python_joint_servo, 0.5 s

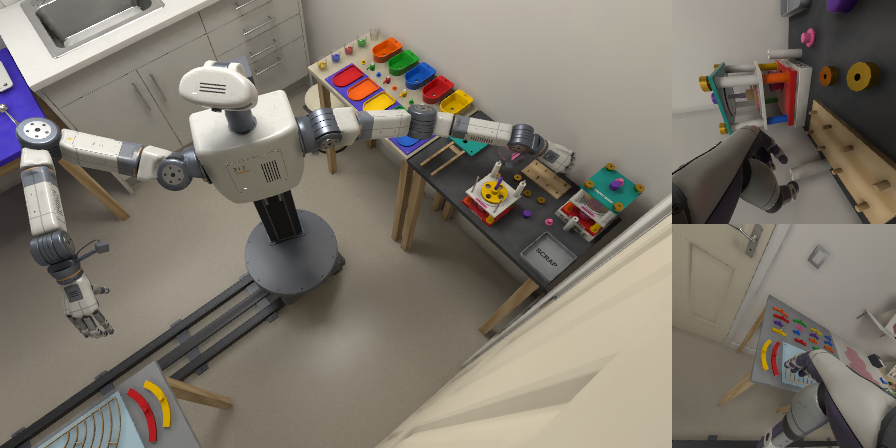R joints 41 123 -41 119 109 -46 8, 390 -488 230, 0 0 -100, 100 0 0, 96, tips 15 -12 123, 21 106 124, 4 106 125, -13 107 122, -28 104 102. L joints -12 70 36 44 46 -29 -48, 294 993 81, -21 77 -60, -96 -29 -3, 16, tips 15 -25 124, 15 -69 125, 6 -44 74, -10 -41 66, -21 -39 59. Torso joints 616. Base. Camera 891 60 1276, -46 9 -88, 30 95 -6
right.servo_j([0.723, 2.144, -0.712, 2.084, 1.898, -0.807, 0.143])
right.gripper.move(0.096)
right.move_thumb(0.015, -0.012, 0.123)
right.move_index(0.021, 0.106, 0.124)
right.move_middle(0.004, 0.106, 0.125)
right.move_ring(-0.013, 0.107, 0.122)
right.move_little(-0.028, 0.104, 0.102)
left.servo_j([-0.217, 1.227, 0.629, 0.761, 0.804, -0.510, -0.842])
left.gripper.move(0.016)
left.move_thumb(0.015, -0.025, 0.124)
left.move_index(0.015, -0.069, 0.125)
left.move_middle(0.006, -0.044, 0.074)
left.move_ring(-0.010, -0.041, 0.066)
left.move_little(-0.021, -0.039, 0.059)
torso.move(0.616)
base.move(0.000, 0.000, 0.000)

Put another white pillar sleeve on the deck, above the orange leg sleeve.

right.servo_j([0.723, 2.143, -0.713, 2.084, 1.896, -0.806, 0.144])
left.servo_j([-0.092, 1.247, 0.498, 0.647, 0.906, -0.465, -0.941])
left.move_little(-0.021, -0.039, 0.060)
